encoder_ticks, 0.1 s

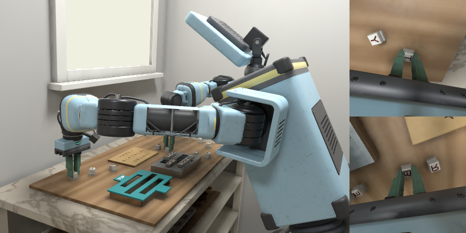R joints 123 28 -100 101 92 -81 165, 497 -100 37, 0 0 -100, 100 -3 0, 17. L joints 123 44 -104 74 96 -81 26, 608 343 37, 0 -1 -100, 5 100 -1, 17. Torso joints 385. Base. Camera -176 1075 471, 47 -85 -21, -87 -49 5
3442,2363,907,3194,3091,1125,3920,17,3451,2551,868,2886,3146,1130,2340,17,385,0,0,2048

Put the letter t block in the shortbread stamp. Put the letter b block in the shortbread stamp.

3447,2363,911,3195,3095,1120,3919,12,3451,2552,868,2886,3146,1130,2340,12,385,0,0,2048
